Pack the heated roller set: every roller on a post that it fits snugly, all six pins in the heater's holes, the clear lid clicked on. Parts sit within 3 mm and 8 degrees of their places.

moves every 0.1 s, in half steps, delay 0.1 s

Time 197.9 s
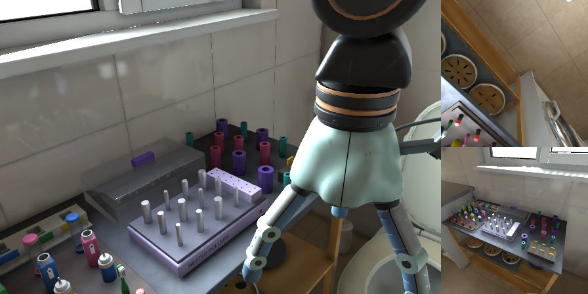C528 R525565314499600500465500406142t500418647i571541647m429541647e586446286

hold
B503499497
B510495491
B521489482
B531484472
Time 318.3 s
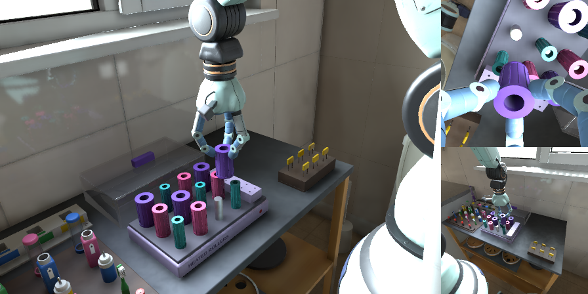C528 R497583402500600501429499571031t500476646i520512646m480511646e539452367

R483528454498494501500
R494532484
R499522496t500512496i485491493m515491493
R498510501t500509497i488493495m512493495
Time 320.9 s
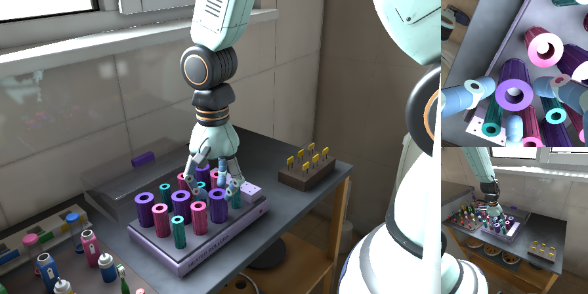C528 R495598397500600500427500569042t500471646i525514646m475514646e530458373

R558488566t500501500i499499500m502499500
R568506576499500498500t500506498i492495497m508495497
R572516581t500504500i497498500m504498500
R571516579500500497500i498499501
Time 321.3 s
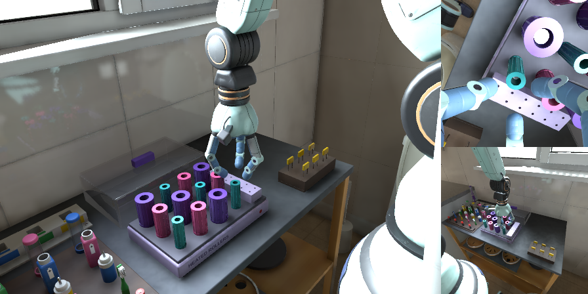C528 R508596412500600499427501569033t500475645i521512645m479512645e536458380

R572514581500500497500t500502501i499500502m501499502
R572514581t500503501i498499501m503498501
R569516580500500497500t500501500i498499500m501499500
R569516580t500507498i492495497m509495496
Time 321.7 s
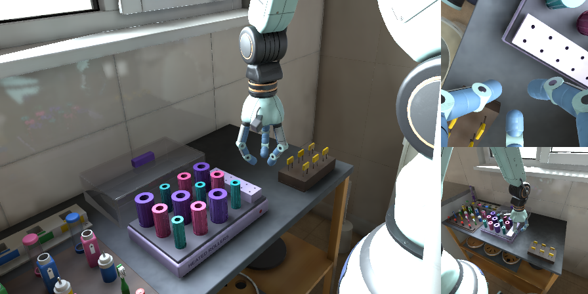C528 R524599429501600498427502569027t500479647i519511647m482510647e542462391

R570516577t500502500i498499500m501499500
R563516570t500505498i494497497m507496497
R544524549500500497500t500498501i502501501m497502501
R520530525i502501501m497502501
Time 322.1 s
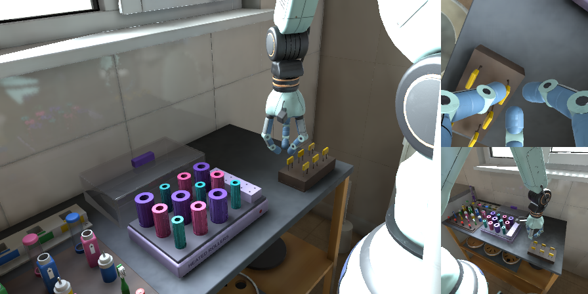C528 R538603446502600498427502569017t500483645i514508645m487508645e547468401

R505520509
R501506502
hold
hold
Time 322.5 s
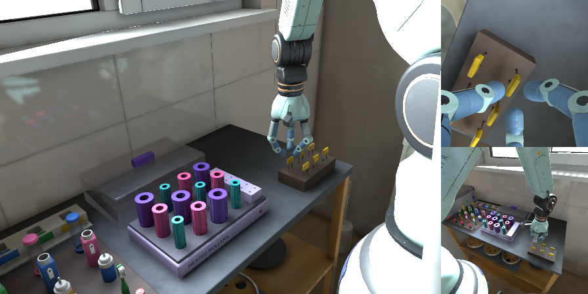C528 R540607447503600498427503569023t500481646i517510646m483510646e547470403

R499510498
R499522498t500504498i496498498m504497498
R500526500t500504500i497498500m503498500
R500524500m503498501
